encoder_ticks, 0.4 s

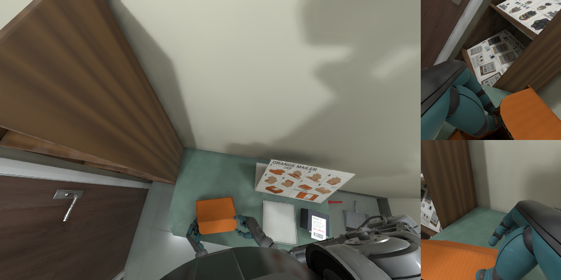R joints -12 58 -95 113 90 59 -20, 52 -108 1013, 16 64 -75, 99 -8 14, 24, tips 15 19 125, 15 74 125, 6 44 74, -10 40 66. L joints -24 13 -74 57 85 90 38, 94 86 915, 84 -41 -34, -44 -90 1, 0, tips 15 -38 124, 16 -53 125, 6 -44 66, -10 -42 58. Torso joints 671. Base. Head -12 69. Camera 215 -12 1810, 35 -8 -93, -21 -98 0
1906,2702,972,3330,3073,2717,1825,24,15,19,125,15,74,125,6,44,74,-10,40,66,1777,2191,1207,2700,3014,3075,2485,0,15,-38,124,16,-53,125,6,-44,66,-10,-42,58,671,0,0,2048,1911,2831

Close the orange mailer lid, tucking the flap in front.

1951,2652,1009,3426,3463,2634,1578,25,15,20,125,15,74,125,6,44,73,-10,40,66,1778,2193,1206,2702,3014,3072,2484,0,14,-45,122,17,-49,124,6,-44,66,-10,-42,58,671,0,0,2048,1910,2831
